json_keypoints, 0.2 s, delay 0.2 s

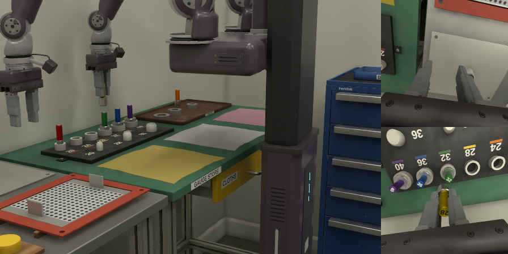R 464 -8 987, 1 0 -100, 11 99 0, 17. L 409 412 989, -1 -1 -100, 11 99 -1, 44. Base. Camera -466 1356 1262, 40 -88 -23, -91 -41 -1
{"right": {"points": [463.6, -7.1, 1106.9, 462.4, -26.1, 986.9, 466.5, 11.1, 986.8]}, "left": {"points": [410.1, 412.6, 1109.4, 412.7, 443.4, 989.1, 405.6, 379.6, 989.8]}, "base": [0.0, 0.0, 0.000]}

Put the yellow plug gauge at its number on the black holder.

{"right": {"points": [460.2, 58.6, 1097.8, 460.1, 49.0, 977.8, 462.3, 68.9, 977.8]}, "left": {"points": [410.2, 412.4, 1109.4, 412.7, 443.3, 989.1, 405.7, 379.5, 989.7]}, "base": [0.1, -0.1, 0.000]}
